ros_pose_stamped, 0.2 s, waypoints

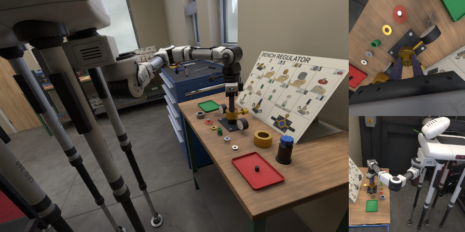R 659 -29 941, 0 1 -100, 50 87 1, 24. Base. Camera 309 -633 1282, 12 88 -46, 96 -22 -17
pose: {position: {x: 0.6591, y: -0.0289, z: 0.9409}, orientation: {x: -0.259, y: -0.966, z: -0.004, w: 0.002}}
gripper: {position: 0.0245}
base: {forward: 0.0000, left: 0.0000, turn_left: 0.000}

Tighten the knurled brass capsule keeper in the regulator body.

pose: {position: {x: 0.6605, y: -0.0293, z: 0.9409}, orientation: {x: -0.477, y: -0.879, z: -0.001, w: 0.004}}
gripper: {position: 0.0005}
base: {forward: 0.0002, left: -0.0001, turn_left: 0.000}
